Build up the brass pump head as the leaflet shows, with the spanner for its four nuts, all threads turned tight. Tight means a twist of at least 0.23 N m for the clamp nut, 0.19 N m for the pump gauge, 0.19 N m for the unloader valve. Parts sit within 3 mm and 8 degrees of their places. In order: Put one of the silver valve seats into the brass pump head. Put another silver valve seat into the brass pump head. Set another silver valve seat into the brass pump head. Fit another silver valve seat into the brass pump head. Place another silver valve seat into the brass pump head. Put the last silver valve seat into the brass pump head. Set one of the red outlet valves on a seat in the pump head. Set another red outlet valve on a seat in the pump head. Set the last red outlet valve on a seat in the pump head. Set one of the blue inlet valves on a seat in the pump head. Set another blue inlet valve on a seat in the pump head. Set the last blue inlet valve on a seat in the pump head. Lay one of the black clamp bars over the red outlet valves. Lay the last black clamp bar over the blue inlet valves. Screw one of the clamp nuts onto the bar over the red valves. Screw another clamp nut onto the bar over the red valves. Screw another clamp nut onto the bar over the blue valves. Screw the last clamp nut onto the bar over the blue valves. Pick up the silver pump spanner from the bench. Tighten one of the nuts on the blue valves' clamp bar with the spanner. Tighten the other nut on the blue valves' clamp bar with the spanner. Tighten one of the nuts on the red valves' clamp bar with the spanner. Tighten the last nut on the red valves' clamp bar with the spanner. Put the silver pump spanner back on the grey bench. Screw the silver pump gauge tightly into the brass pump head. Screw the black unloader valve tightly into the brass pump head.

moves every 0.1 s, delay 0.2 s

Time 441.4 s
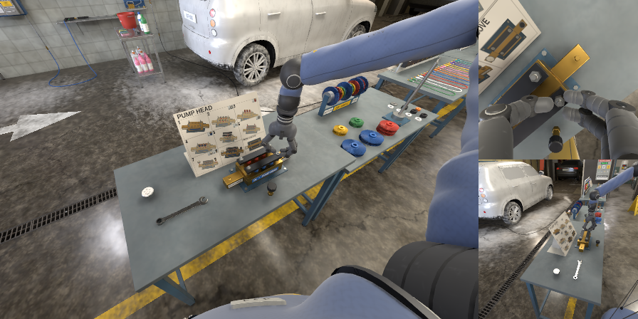C547 R544648401500600500599500483014t500481658i515518660m485518660e632513359 E485546

R499501498500459500500e509522501
R500500498500472500500t500504500i500495500e513526500
R501499498500487500500t500504500i500495500m500495500
R500498499t500499500i500495500m500495500
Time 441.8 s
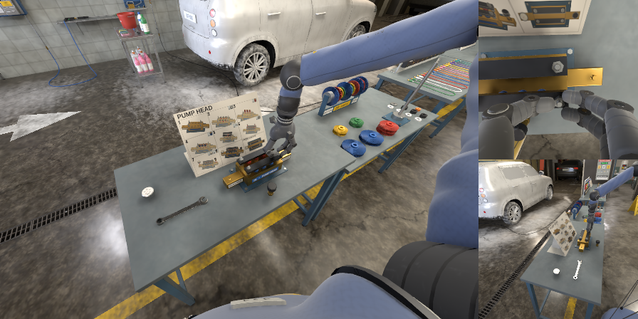C547 R544648401500600500588500548008t500484658i515514660m485515660e632514359 E485546

Ri500495500m500495500
R499499499500510500500t500500499i500499499m500500499
R499500499500524500500t500504498i500498498m500499498
R499500499500537500500t500506497i500497497m500497497
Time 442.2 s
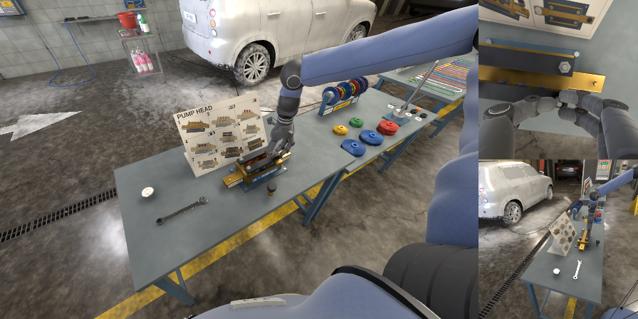C547 R544648400500600500581500558004t500484659i515510661m485511660e634517359 E485546

R499499499500545500500t500507497m500495497e503507500
R499499500500549500500i500496498
R499499500500551499500
R499499499500551500500
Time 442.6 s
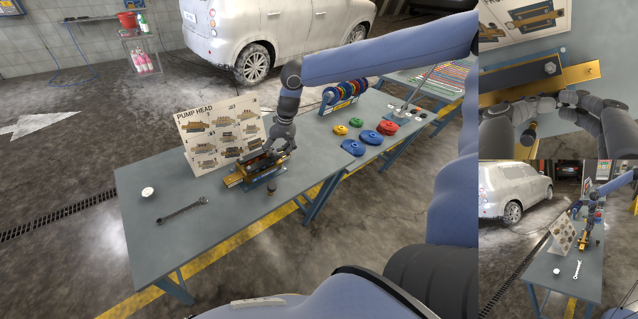C547 R544649401499600500599501515003t500485658i515510660m485512660e635520359 E485546

R500499499500550500500e503508500
R500499499500550500500
R500499499500550500500
R500499499500550500500e504508499
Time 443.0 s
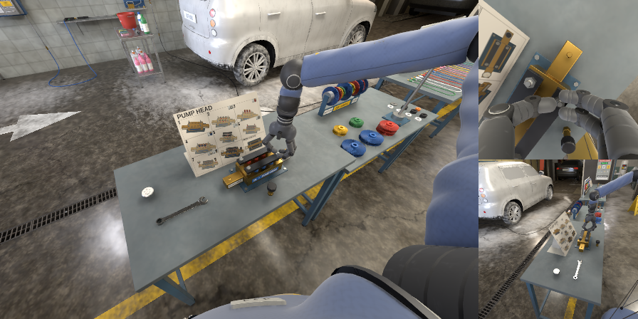C547 R544649401499600500584501446003t500485658i515510660m485512660e636523359 E485546

R500499499500550500500e500502500
R499499498500549500500e499499500
R499499498500548500500
R499499498500547500500e503507500
